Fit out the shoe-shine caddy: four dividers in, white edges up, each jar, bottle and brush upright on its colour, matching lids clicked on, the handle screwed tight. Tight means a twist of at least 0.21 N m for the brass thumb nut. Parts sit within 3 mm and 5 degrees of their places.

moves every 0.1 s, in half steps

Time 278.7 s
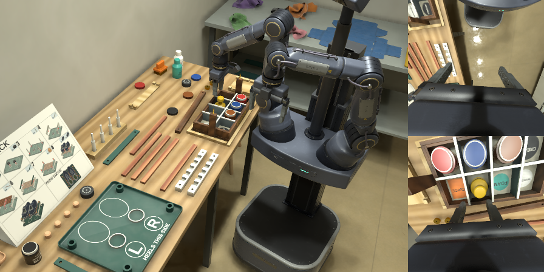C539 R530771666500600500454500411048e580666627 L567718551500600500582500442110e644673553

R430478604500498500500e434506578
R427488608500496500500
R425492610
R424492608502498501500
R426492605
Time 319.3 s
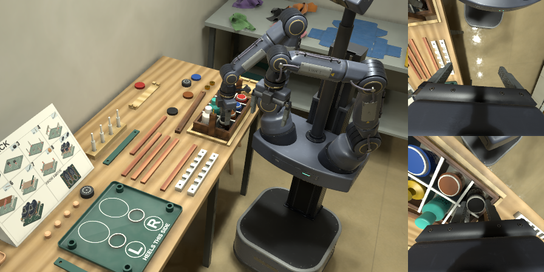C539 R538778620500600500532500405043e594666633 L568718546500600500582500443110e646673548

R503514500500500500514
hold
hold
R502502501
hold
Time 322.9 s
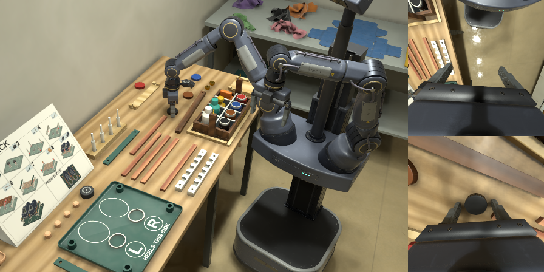C539 R478795655500600500511500401069e539686656 L568718546500600500582500443110e646672548

hold
R502500501499500502460
R502498501500500503460
R502498501502500501490
R503498500500500500490
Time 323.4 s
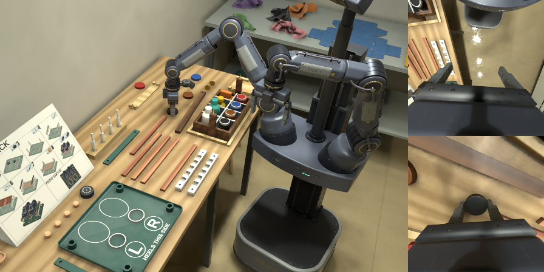C539 R478795655500600501511501401051e539686656 L568718546500600500582500443110e646672548

R503498500500500500490
hold
hold
R506474500
R512448495
R534422482
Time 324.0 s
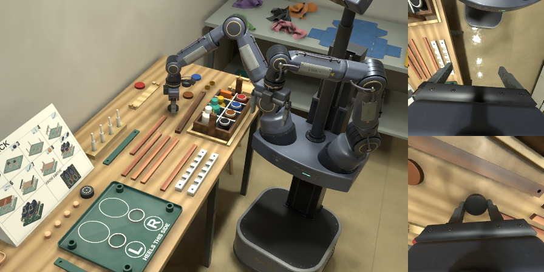C539 R480788654499600501511501401051e542683655 L568718546500600500582500443110e646672548

R558412468498498499500
R577414455
R591428449498498499500
R598440444498496499500
R602444442
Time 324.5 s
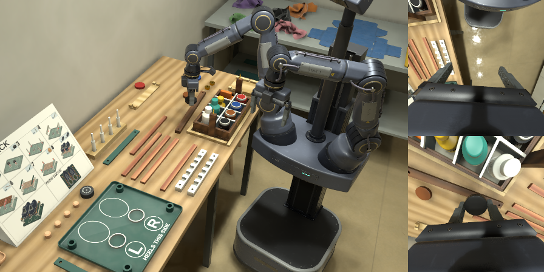C539 R502768641499600500513500401051e567669643 L568718546500600500582500443110e646672548

R602448442498498499500e609476446
R605454442498496499500e615486445
R607468439e614498455
R607486439500498497500e607508467
R594524448500496497500e575510483
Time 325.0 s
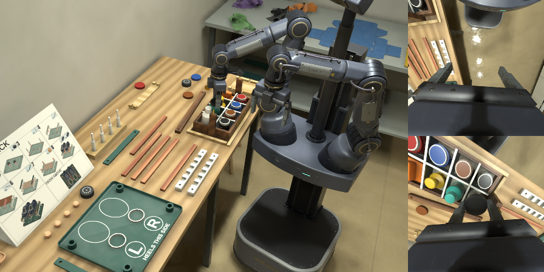C539 R530760624499600500516500401051e598667630 L569718546500600500582500443110e645673548

R572558459e535506496
R542564475498498499500e497498503
R519552490
R507532498
R502512501
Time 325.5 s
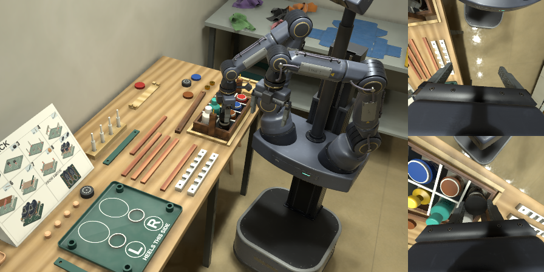C539 R538774620501600500517500401051e599667630 L568718546500600500582500443110e645673548

hold
hold
hold
R503512500
R503522500
R502524501
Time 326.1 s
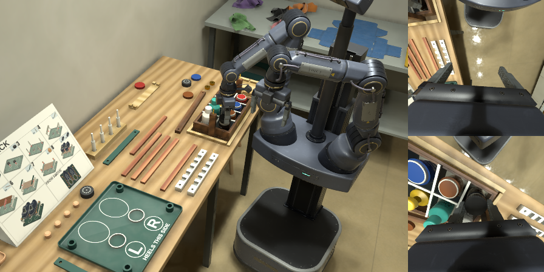C539 R538776620500600500517500401051e596667631 L569718546500600500582500443110e646673548

R502520501
R502516501
R502512501
R503508500
R503508500499500502511
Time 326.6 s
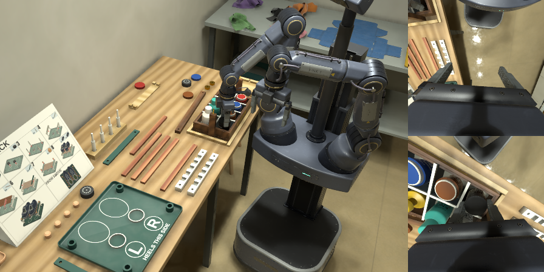C539 R538779620500600500517500401051e592666632 L569718546500600500582500443110e646672548

R502504501
R502500501
hold
hold
hold
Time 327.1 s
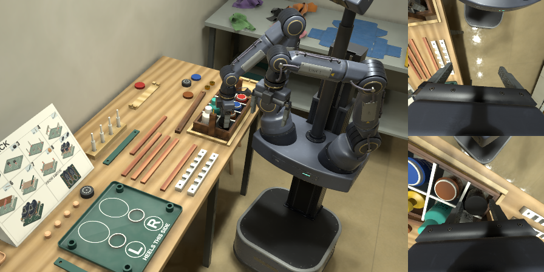C539 R538780620500600500517500401062e593666632 L568718546500600500582500443110e645673548

R503498500
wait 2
R500476503
R498450509
R485430530
R471426556500500500509e526504488
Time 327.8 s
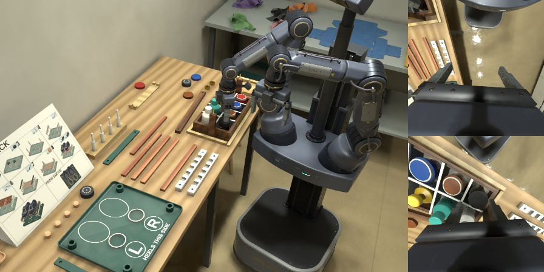C539 R536771622499600499517499401062e600667630 L569718546500600500582500443110e645673548

R454442582501498498500e490498494
R445470595501496498500e453494510
R439492606e429492521
R439504609502496501500e420494526
R439510609502496501500e416500531
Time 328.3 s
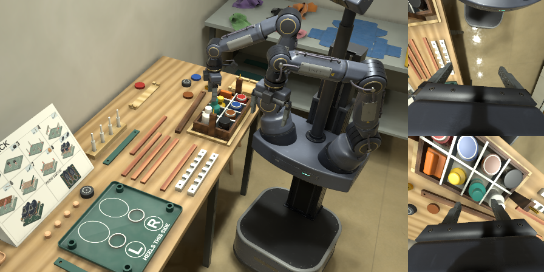C539 R521763647500600499520499402071e588666633 L568718546500600500582500443110e646672548

R439514606502496501500e413508534
R440516604503496500500
R441520607503496500500
R442530603502496501500
R446544598502496501500
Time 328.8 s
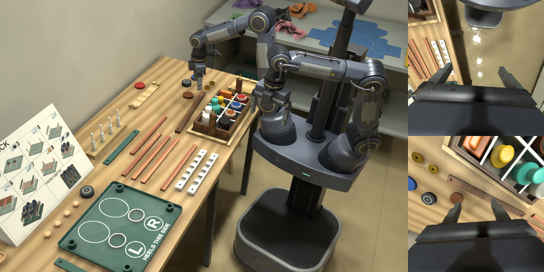C539 R505768675500600499524499403071e565670644 L568718546500600500582500443110e646673548

R453564586502496501500
R463578565502496501500
R479574540
R491558516502498501500
R499530504
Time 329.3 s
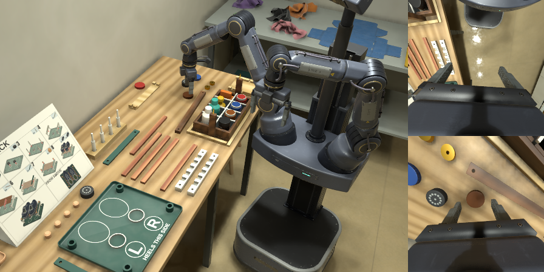C539 R496786691501600500527500404071e547680654 L568718546500600500582500443110e646672548

hold
R503500500
hold
R500500500
R500510500
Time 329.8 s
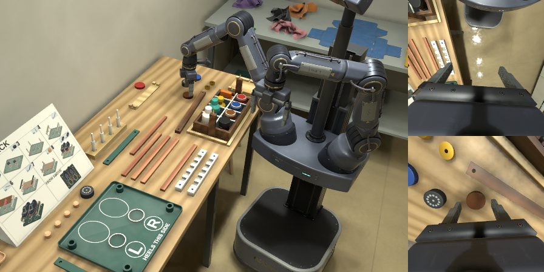C539 R496787691500600500527500404071e546681654 L568718546500600500582500443110e646673548

R500522500
R500528500
R500526500
R500516500
R501510498500500500460
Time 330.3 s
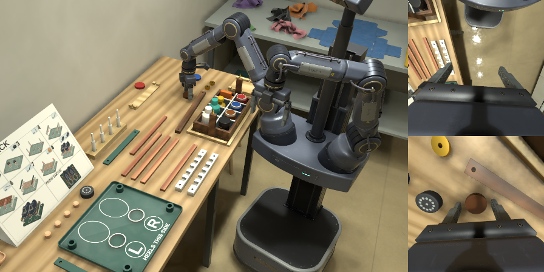C539 R495794691500600500527500404071e543683656 L568718546500600500582500443110e646673548

R503506500499500502460
R503504500499500502460
R502502501500500500500
hold
R503498500500500500460
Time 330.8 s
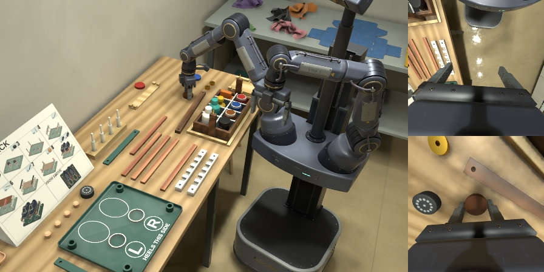C539 R495795690500600500527500404051e543684656 L568718546500600500582500443110e646672548

R503498500500500500490
R503498500500500500490
R502498501500500500490
hold
hold
R503498500
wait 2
R503472500
R510444498
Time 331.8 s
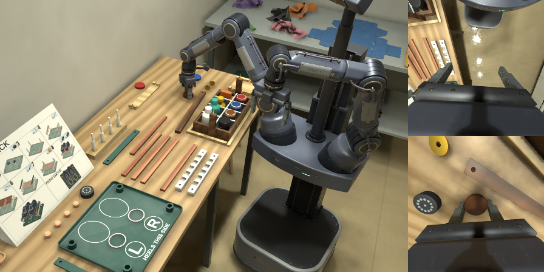C539 R495793690500600500527500404051e544683656 L568718546500600500582500443110e646673548

R532418490
R558408481
R586420470500498500500
R605450463
R617470452498498499500
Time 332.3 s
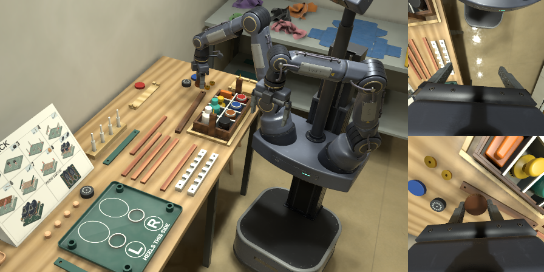C539 R512773684499600501528501404051e564671644 L568718546500600500582500443110e646673548

R614480440498496499500e593472434
R603484422e595480428
R589486408500496497500
R569486391498496499500
R551486381
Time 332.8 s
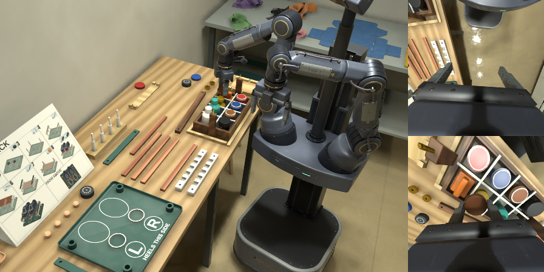C539 R537769662500600500531500405051e591666626 L568718546500600500582500443110e645673548

R541494377500496500500e591514449
R535506385e573516460
R525522419e537510484
R515532452496498499500e506502502
R505524478e491498508
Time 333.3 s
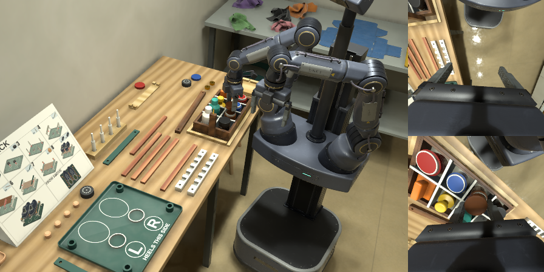C539 R545771638500600501533501405051e606669618 L569718546500600500582500443110e645673548

R501510493e493498505
Re497498503
hold
R502500501
hold
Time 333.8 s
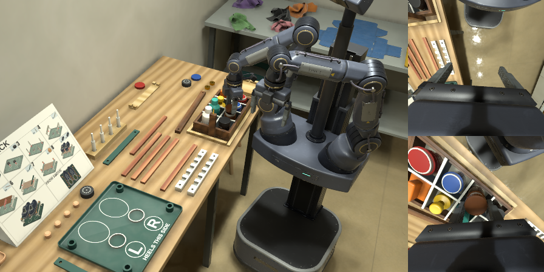C539 R545774636500600500533500406051e605669619 L569718546500600500582500443110e646673548

hold
hold
R503510500
R503522500
R500524500
R500520500
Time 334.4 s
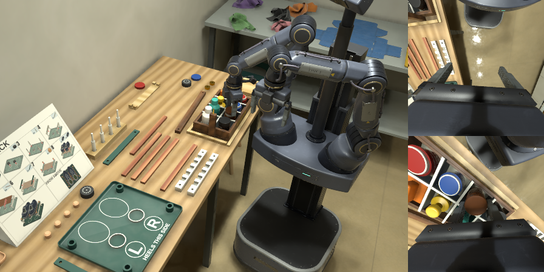C539 R545778636500600500533500406051e602668620 L569718546500600500582500443110e646673548

R502516501
R502512501
R502508501
R502506501500500500511
R502504501
R502500501
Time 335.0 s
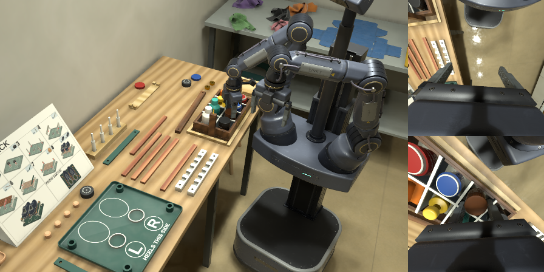C539 R545780636500600500533500406051e600667622 L569718546500600500582500443110e646673548

hold
hold
hold
hold
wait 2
R502476504
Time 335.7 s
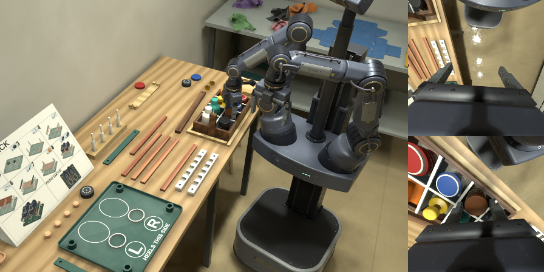C539 R545779636501600500533500406062e600667622 L568718546500600500582500443110e645673548

R498454512
R486444541500502500500
R472452573500504500509e474494499
R460474600500508500500
R456496610500512500500
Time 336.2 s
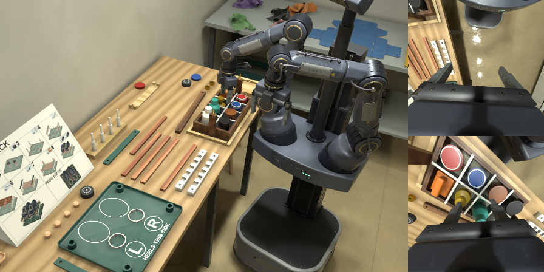C539 R538769653500600499529499404071e597667622 L569718546500600500582500443110e646672548

R455508614501514498500
R456514617503512500500
R455516614502512501500
R455516614502514501500
R457516613502514501500
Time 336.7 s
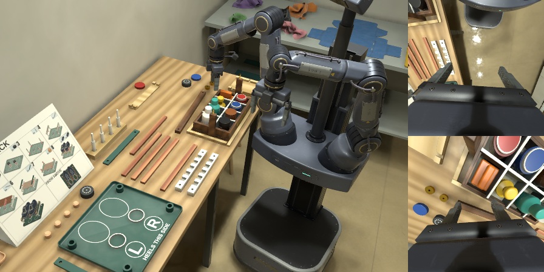C539 R525772684501600499517499401071e572668638 L568718546500600500582500443110e646672548

R455516611502512501500
R456516610502512501500
R455516614502514501500
R455516614502514501500e435552571
R455518611502512501500e444558576
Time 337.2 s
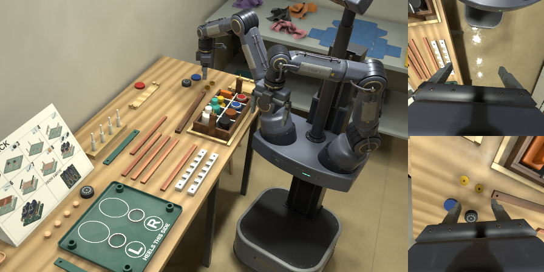C539 R513777715501600499505499400071e551679656 L568718546500600500582500443110e646673548

R459526607502512501500
R460534597502512501500
R471542568502510501500
R486544538502508501500
R494526513
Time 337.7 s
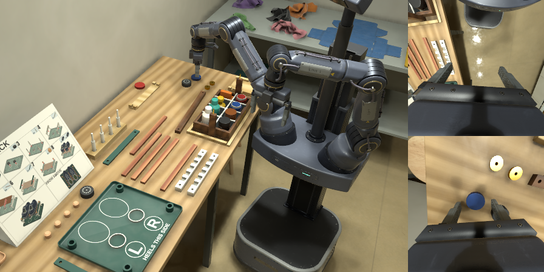C539 R505787734501600500496500400071e540695672 L568718546500600500582500443110e646672548

R499506502
hold
hold
R497510500
R494522500
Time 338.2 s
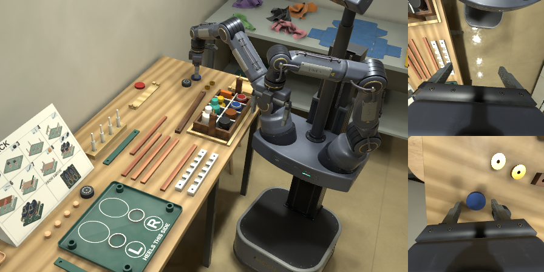C539 R505789734500600500496500400071e540696672 L569718546500600500582500443110e646672548

R494528500
R497526500
R500518500
R503512500499500502460
R503506500499500502460
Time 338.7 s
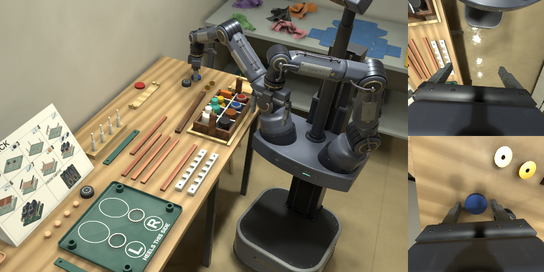C539 R504795734500600500496500400071e538699674 L568718546500600500582500443110e646672548

R503504500500500500460
R501500498
hold
R501498498502500501460
R502498501500500500490
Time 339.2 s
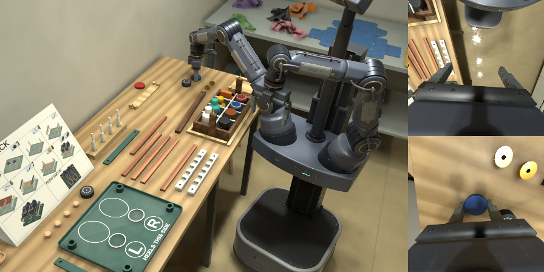C539 R504795734500600500496500400051e538699674 L568718546500600500582500443110e646672548

R502498501500500500490
R503498500500500500490
hold
hold
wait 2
R503474497
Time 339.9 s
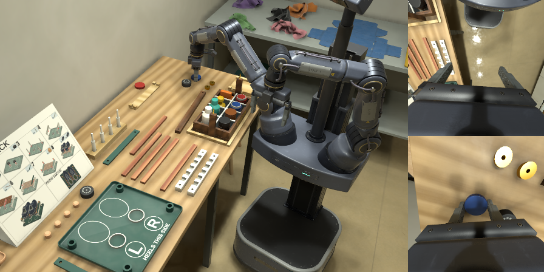C539 R504795734500600500496500400051e538699674 L568718546500600500582500443110e646672548

R509450489
R527432462
R541428433
R554442412500502500500
R563460398
